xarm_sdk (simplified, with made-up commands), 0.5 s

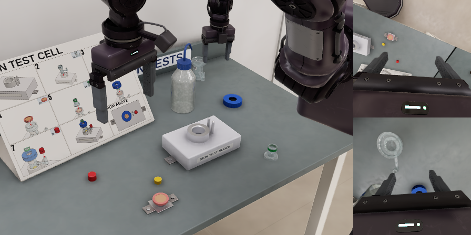R 629 -343 117, 0 0 -100, -56 -83 0, 77. L 326 431 414, 0 0 -100, 0 100 0, 110. Base. Camera -165 915 844, 51 -66 -56, -78 -63 3
right.set_servo_cartesian([629.4, -343.4, 117.0, -179.9, -0.1, -34.3])
right.set_gripper_position(595)
left.set_servo_cartesian([325.8, 430.6, 413.6, -179.9, -0.1, -180.0])
left.set_gripper_position(850)
base.move(0.0, 0.0, 0.0)

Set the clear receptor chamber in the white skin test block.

right.set_servo_cartesian([657.4, -343.6, 116.0, -179.8, -7.0, -29.2])
left.set_servo_cartesian([326.3, 430.6, 413.5, -179.9, -0.1, -180.0])
base.move(0.0, 0.1, 0.0)
